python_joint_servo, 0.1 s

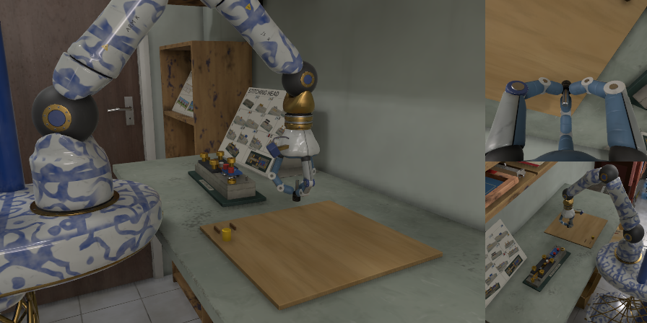R joints 18 32 8 105 -7 44 -89, 506 -97 72, 0 0 -100, 13 99 -1, 12, tips 0 -14 132, 12 7 132, -12 7 132. Torso joints 587. Base. Camera 39 -784 351, 42 87 -24, 90 -44 -1
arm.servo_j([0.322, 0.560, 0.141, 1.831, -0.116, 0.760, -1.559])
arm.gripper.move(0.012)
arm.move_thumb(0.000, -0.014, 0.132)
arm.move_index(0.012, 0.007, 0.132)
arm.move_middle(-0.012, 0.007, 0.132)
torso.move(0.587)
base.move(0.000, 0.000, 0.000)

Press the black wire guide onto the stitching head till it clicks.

arm.servo_j([0.249, 0.524, 0.191, 1.871, -0.135, 0.766, -1.558])
arm.gripper.move(0.000)
arm.move_thumb(0.000, -0.006, 0.127)
arm.move_index(0.002, 0.001, 0.124)
arm.move_middle(-0.002, 0.000, 0.124)
